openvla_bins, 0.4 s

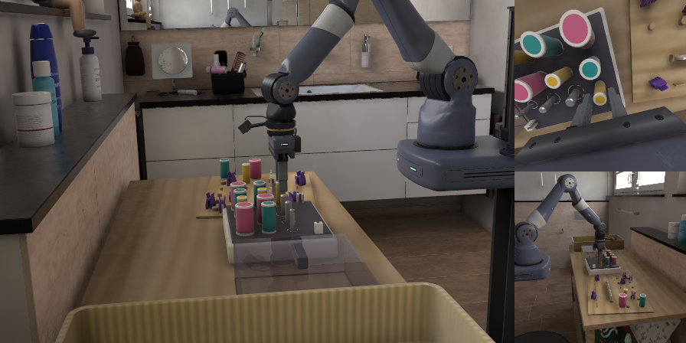R 57 30 1460, 3 97 23, -10 -23 97, 31. Base. Camera 1256, -3 -97 -23

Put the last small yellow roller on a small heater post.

124 86 131 128 128 128 91 128 128 128
